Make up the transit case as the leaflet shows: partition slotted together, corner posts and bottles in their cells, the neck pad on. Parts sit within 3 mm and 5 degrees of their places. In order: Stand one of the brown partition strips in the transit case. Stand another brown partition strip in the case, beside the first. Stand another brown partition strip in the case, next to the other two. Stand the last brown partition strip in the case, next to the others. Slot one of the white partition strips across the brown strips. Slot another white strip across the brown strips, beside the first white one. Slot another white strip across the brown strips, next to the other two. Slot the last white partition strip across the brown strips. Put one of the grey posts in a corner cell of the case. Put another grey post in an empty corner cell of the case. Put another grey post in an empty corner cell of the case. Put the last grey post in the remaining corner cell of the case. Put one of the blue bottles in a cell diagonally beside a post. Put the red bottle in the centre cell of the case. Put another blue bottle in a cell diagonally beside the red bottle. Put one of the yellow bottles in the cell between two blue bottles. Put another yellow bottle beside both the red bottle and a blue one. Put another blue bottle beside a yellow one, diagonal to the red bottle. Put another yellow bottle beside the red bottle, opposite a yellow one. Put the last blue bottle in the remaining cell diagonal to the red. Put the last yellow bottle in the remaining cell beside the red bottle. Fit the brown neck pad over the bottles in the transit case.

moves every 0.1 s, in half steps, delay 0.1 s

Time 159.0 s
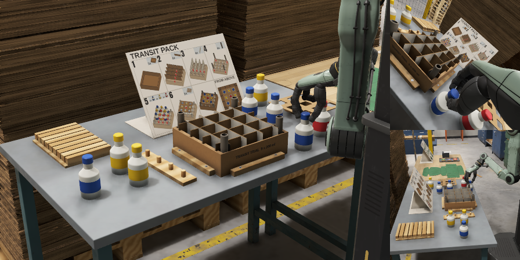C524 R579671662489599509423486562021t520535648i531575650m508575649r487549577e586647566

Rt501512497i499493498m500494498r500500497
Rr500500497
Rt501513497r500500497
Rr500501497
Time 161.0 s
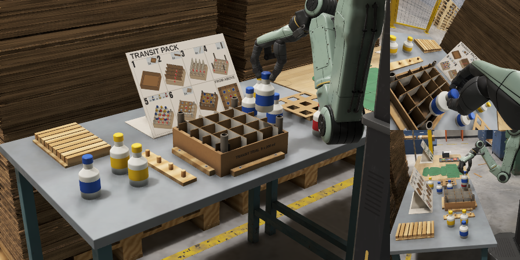C524 R544639657490599507419487557020t520535648i531574650m508574649r487552567e586647580

R483540491
R494524499
hold
hold
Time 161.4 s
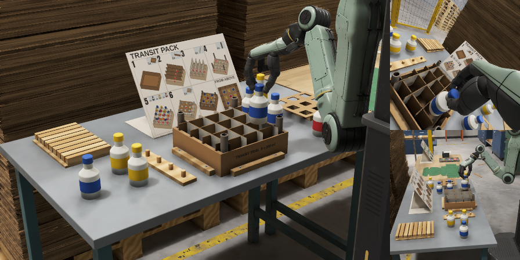C524 R542645656489599508419486556020t520535648i531574650m508574649r487552567e586647574

hold
R500508500498498500500
R500516500496498497500
R502520500
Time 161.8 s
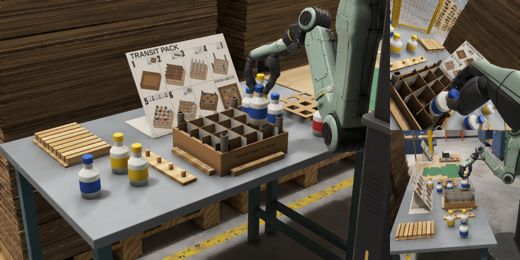C524 R542646656489599507418488556020t520535648i531574650m508574649r487552567e586647573

R502522500
R500530498
R500540498
R500550500
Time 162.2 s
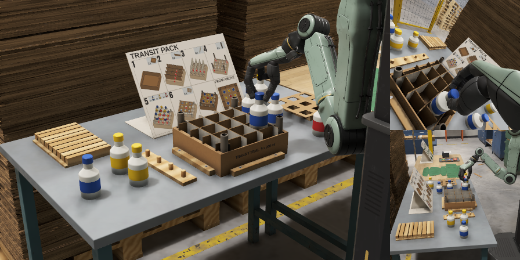C524 R542652656490599506418488556020t520535648i531574650m508574649r487552567e587647570

R500558500
R500558500
R500552498
R500538498
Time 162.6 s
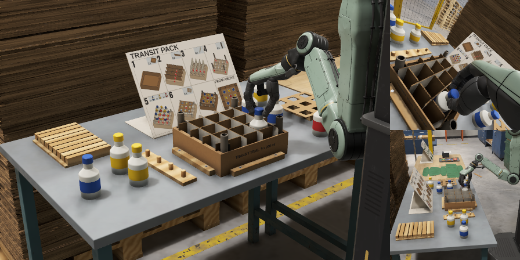C524 R542667656490599506418488556020t520535648i531574650m508574649r487552567e588647561

R500522500
R500510500
hold
hold
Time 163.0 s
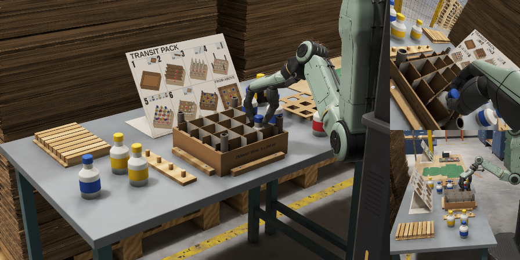C524 R542670656490599506418488556020t520535648i531574650m508574649r487552567e588647560

Rt501513496i499493498m500494497
R500498500t500505499i500498499m500498499
Rt500499500i500501500m500501500
hold
R500498500i500501500m500501500
Rt500499500i500501500m500501500
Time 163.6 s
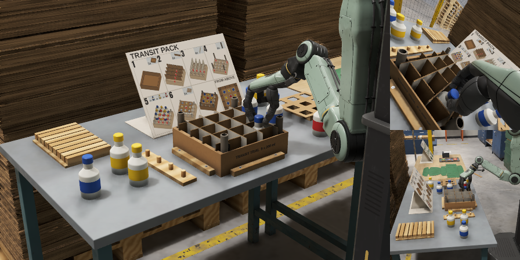C524 R542670656490599506418488556024t520533648i531576650m508576650r487552567e588647560

Rt500497500i500503500m500503500
R500496500t500493500i499508500m500508500r500499503
R502480500t500493500i499510500m500509500r500499506
R506460503500502500500t500496500i500507500m500507500r500499506
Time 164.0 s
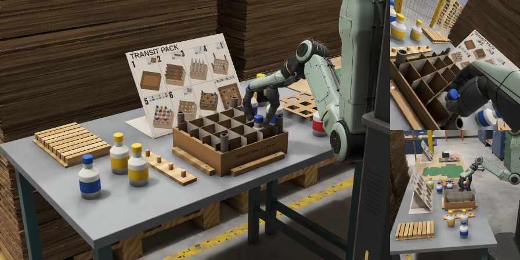C524 R542669656490599506418488556034t519528648i531582650m508582650r487551569e588647560

R524446514500512500500r500499507
R547442527500522500500r500499506
R565458536500528500500r500498505
R578478544500532500500
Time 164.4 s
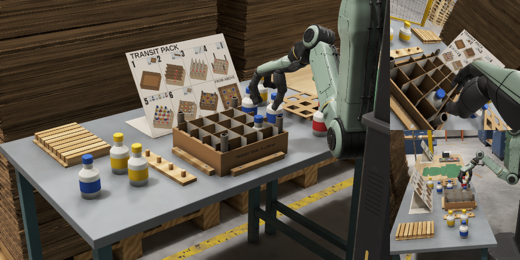C524 R551656661490599509427487567042t519526648i531587650m508586650r487549578e587647566

R584492549500532498500
R586500549500532498500
R586504549500532498500
R586506549500532498500
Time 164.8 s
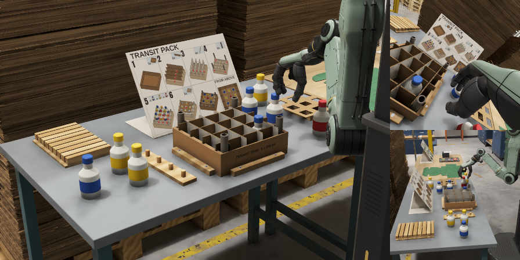C524 R568655670492599510443487581042t519526648i531587650m508586650r487548579e587648569

R586510549502532498500
R586516549502534498500
R580522544500532498500
R573524541500528498500
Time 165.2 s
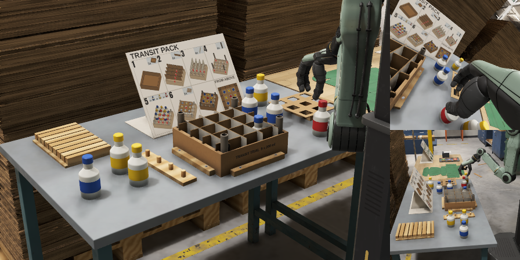C524 R589659682495599512468487594042t519526648i531587650m508586650r487548579e588647575

R556522532503522496500
R537516522503516496500
R519508511
R506504503500504498500
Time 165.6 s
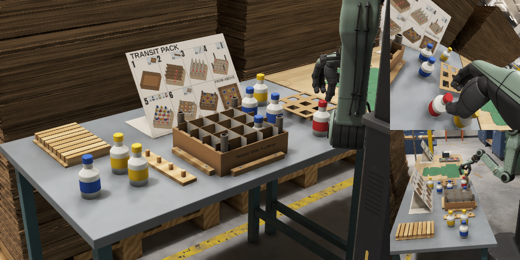C524 R599662687497599514479486597042t519526648i531587650m508586650r487548579e589647577

hold
R498500500500500500500
hold
R500502500t500501500i500499500m500499500
R497512504t500504500i500496500m500495500
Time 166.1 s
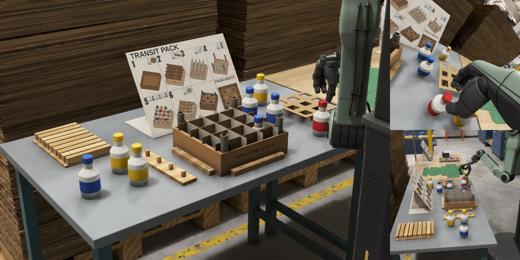C524 R599662687497599513480486597042t519526648i531587650m508586650r487548579e589647577

R497522506t500504500
R497526506502498500500t500504500i500496500m500495500
R498528502t500503500i500496500m500495500
R500526500t500503500i500496500m500495500
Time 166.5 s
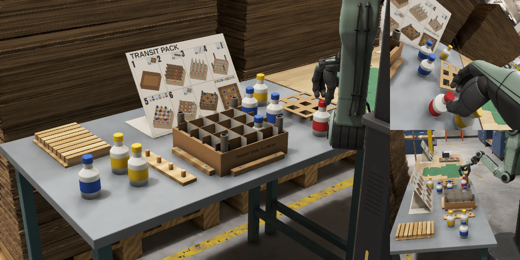C524 R598667688497599514479486597032t520530648i531582650m508581650r487548579e589647575

R500522500t500503500i500496500m500495500
R500512500t500504500i500496500m500495500
Ri500496500m500495500
Rt500499500i500495500m500501500
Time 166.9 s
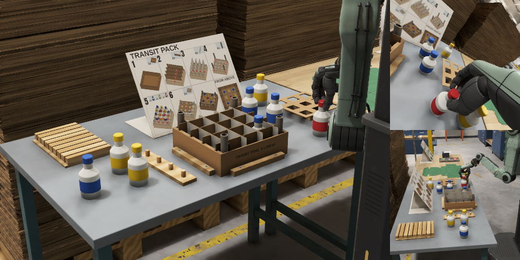C524 R598671688497599514479486597024t520533649i531577650m508575650r487548579e588647574

Rt499500500i499500500m500499499
Rt500508498i499498499m500496498r500500499
Rt501514497i499496499m500493498r500500496
Rt502514497i499494499m500493498
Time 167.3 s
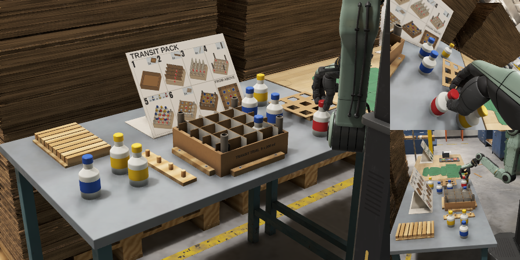C524 R598671688497599514479486597022t519534648i530576650m508575650r487548579e588647574

Ri499494498r500500496
Rt501513497i499494498m500493497r500500497
Rr500500497
Rr500501497
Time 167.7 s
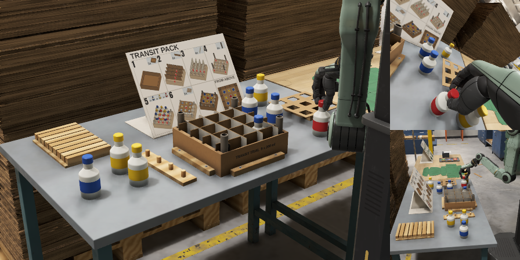C524 R598671688497599514479486597021t520535648i530576650m508574650r487548574e588647574

R498496500r500501497
R492478497
R485456494r500501497
R468434487500502500500t501515496i499493498m499492497
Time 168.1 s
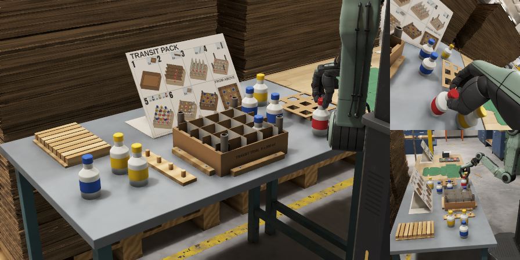C524 R596666688497599514479486597021t520535649i530576650m508574650r487549570e588647575

R452418483t501514496i499494498r500501498
R444412480t501516496i499493498r500502499
R442414479t501518495i499492498m500491497r500502499
R432422482498502502500t502519495
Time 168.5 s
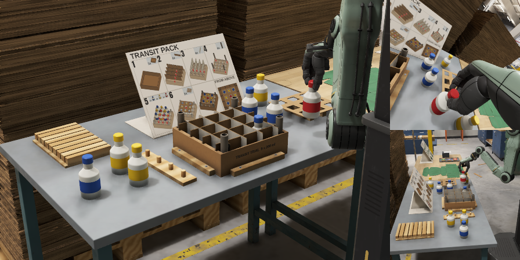C524 R585648683498599515480485597020t520535649i530575650m508574650r487552568e588647579

R421434486
R408454491
R398474493500502500500
R395488489
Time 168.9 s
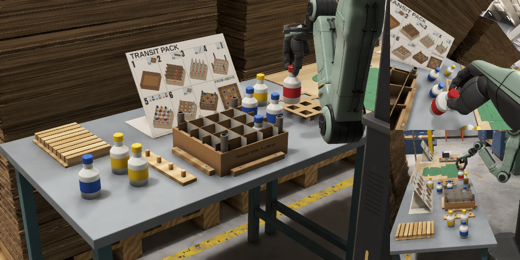C524 R565637681498599514482486597020t520535649i531575650m508574650r487552568e585646585

R396494481
R401498469500500502500
R405500456
R411500443500502502500
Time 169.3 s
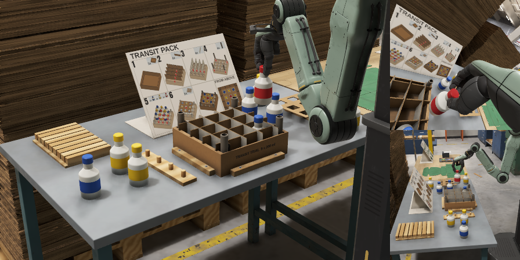C524 R542637675498599514483486597020t520535649i531575650m508574650r487552568e580646584

R416504437
R420518442
R426530451
R444532468
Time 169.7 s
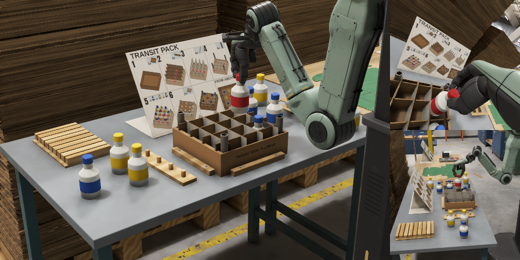C524 R524641662498599515484485598020t520535649i531575650m508574650r487552568e578647579

R464526483498500502500
R483514491
hold
hold
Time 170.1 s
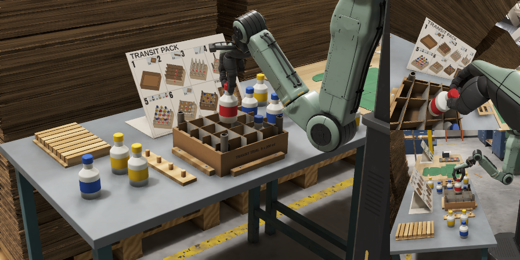C524 R519645659498599514484486598020t520535649i531575650m508574650r487552568e578647577

Rt500518494
R500500500
R504508501
R506516501498502500500
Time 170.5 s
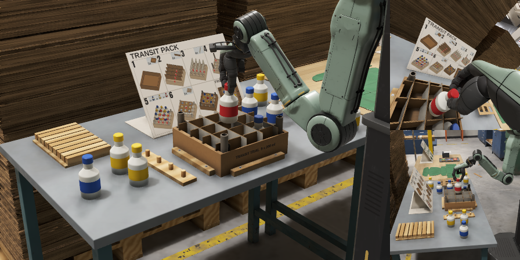C524 R519645660498599514484486598020t520535648i531575650m508574650r487552568e578647577

R504520501t501518495m499490496
R502522500
R500530498
R500540498
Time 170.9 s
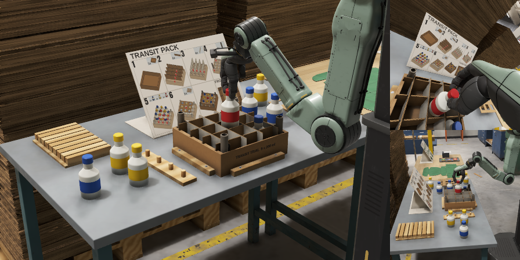C524 R520651660498599513485487598020t520535648i531575650m508574650r487552568e581647574

R500550500
R500558500
R500558498
R500552498
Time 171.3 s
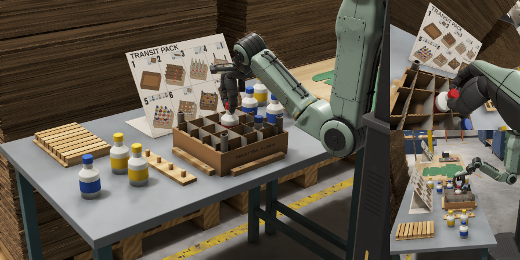C524 R520664660498599513485487598020t520535648i531575650m508574650r487552568e586648570

R500538500
R502522500
R502510500
hold
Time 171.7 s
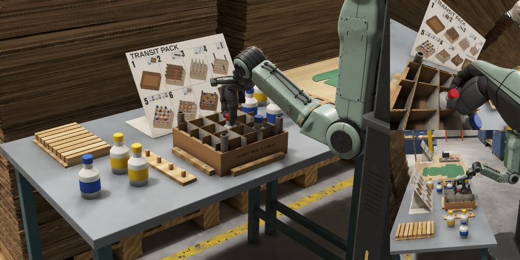C524 R520670660498599513485487598020t520535648i531575650m508574650r487552568e588647568

hold
Rt501514496i499494498m500493497
R500498500t500505499i500498499m500497499
Rt500499500i500501500m500501500
hold
Ri500501500m500501500
Rt500500499i500501500m500501500
Rt500498500i500503500m500503500
R500496500t500493500i500507500m500509500r500498503
